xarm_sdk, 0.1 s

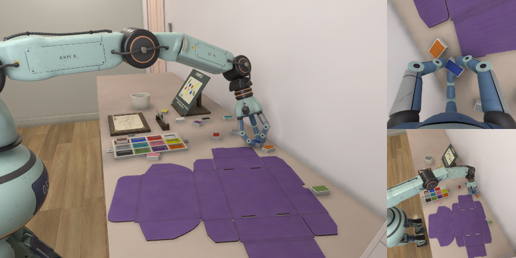R 725 56 22, 20 -33 -92, -47 79 -39, 24, tips 0 -18 145, 17 7 146, -21 10 146. Base. Camera 242 -783 418, 27 90 -35, 96 -29 0
arm.set_servo_cartesian([724.5, 55.8, 22.4, -157.1, 0.4, -149.4])
arm.set_gripper_position(143)
arm.move_thumb(0.0, -18.4, 144.7)
arm.move_index(17.2, 7.2, 146.0)
arm.move_middle(-20.7, 9.9, 146.0)
base.move(0.0, 0.0, 0.0)

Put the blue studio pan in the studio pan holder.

arm.set_servo_cartesian([724.5, 55.8, 29.4, -157.1, 0.4, -149.4])
arm.set_gripper_position(56)
arm.move_thumb(0.0, -18.3, 144.7)
arm.move_index(10.1, 6.1, 143.5)
arm.move_middle(-13.7, 8.4, 143.7)
